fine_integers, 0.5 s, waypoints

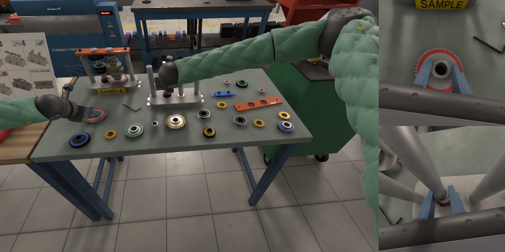R 884 31 82, 70 12 -70, 17 -99 0, 26. L 794 360 30, 66 -25 -71, -35 -94 0, 38. Base. Head -6 45. Camera 144 -4 575, 69 -7 -72, -10 -100 0
88407,3064,8218,-28326,-2387,-11819,2589,79355,36031,3040,27391,-4887,11316,3767,0,0,0,-969,7926

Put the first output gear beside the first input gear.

88376,2991,8071,-28383,-2382,-11670,4012,79692,35097,6515,27402,-4829,11332,19,2,4,2,-975,7926
